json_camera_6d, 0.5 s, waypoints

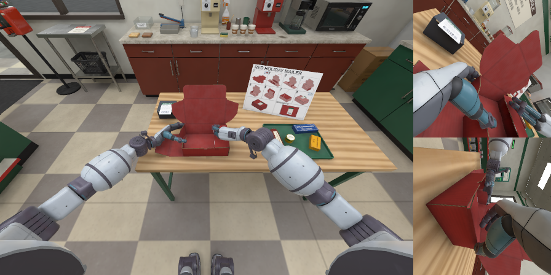R 98 -46 818, -5 -31 95, -100 -4 -7, 47, tips 21 24 153, 30 92 154, 6 91 154. L -128 -20 840, 99 12 9, -1 67 -74, 118, tips 26 4 154, 30 -136 148, 6 -133 152. Base. Head 0 52. Camera 716, 0 -62 -79
{"right": {"position": [0.098, -0.046, 0.818], "rotation": [-0.062, 0.950, 0.307, -0.997, -0.042, -0.069], "gripper": 0.047, "thumb": [0.021, 0.024, 0.153], "index": [0.030, 0.092, 0.154], "middle": [0.006, 0.091, 0.154]}, "left": {"position": [-0.128, -0.020, 0.840], "rotation": [0.151, -0.735, -0.661, -0.011, 0.667, -0.745], "gripper": 0.118, "thumb": [0.026, 0.004, 0.154], "index": [0.030, -0.136, 0.148], "middle": [0.006, -0.133, 0.152]}, "base": [0.000, 0.000, 0.000], "head": [0.001, 0.908]}

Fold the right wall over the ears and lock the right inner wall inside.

{"right": {"position": [0.098, -0.046, 0.818], "rotation": [-0.060, 0.950, 0.307, -0.997, -0.041, -0.068], "gripper": 0.047, "thumb": [0.021, 0.024, 0.153], "index": [0.030, 0.092, 0.154], "middle": [0.005, 0.091, 0.154]}, "left": {"position": [-0.131, -0.018, 0.844], "rotation": [0.151, -0.718, -0.680, -0.010, 0.687, -0.727], "gripper": 0.098, "thumb": [0.021, 0.004, 0.153], "index": [0.030, -0.120, 0.155], "middle": [0.006, -0.120, 0.155]}, "base": [0.000, 0.000, 0.000], "head": [0.002, 0.908]}
